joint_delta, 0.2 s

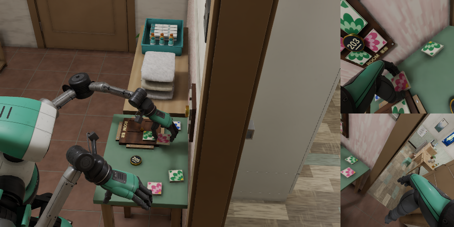R joints 153 57 -79 97 -87 102 -140, 536 -253 285, 0 0 -100, 100 0 0, 96, tips 15 -12 123, 21 106 124, 4 106 125, -13 107 122, -28 104 102. L joints 121 56 -82 98 75 -72 35, 669 221 60, 2 0 -100, -99 16 -2, 51, tips 15 -15 124, 24 -80 125, 6 -81 125, -10 -42 57, -21 -40 52. Torso joints 60. Base. Camera 590 -869 1138, 7 75 -65, 100 -6 3

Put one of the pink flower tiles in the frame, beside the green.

R501500500499500501500500 L497593511543522502461485t501478496i499512498m500511498r499500499l500499499 B500500500
